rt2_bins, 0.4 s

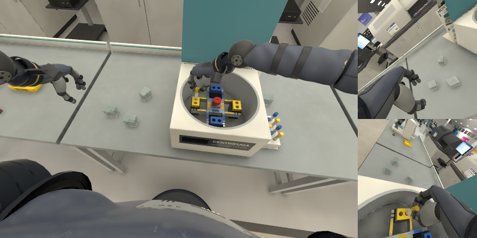R 549 28 208, -1 3 -100, 41 91 2, 7, tips 15 37 123, 23 59 125, 6 59 124, -10 42 56, -22 42 51. L 380 420 279, 0 0 -100, -99 -15 0, 44, tips 15 -17 124, 24 -76 126, 7 -76 125, -10 -40 66, -21 -39 59. Base. Camera 117 14 664, 51 11 -85, 21 -98 0

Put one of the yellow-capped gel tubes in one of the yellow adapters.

0 128 127 121 128 128 128 255 127 129 127 128 128 128 128 128 128 128 128 128 128 128 128 128 128 128 128 128 128 140 128 128 128 128 128 128 128 128 128 128 128 128 128 128 128 128 128 128
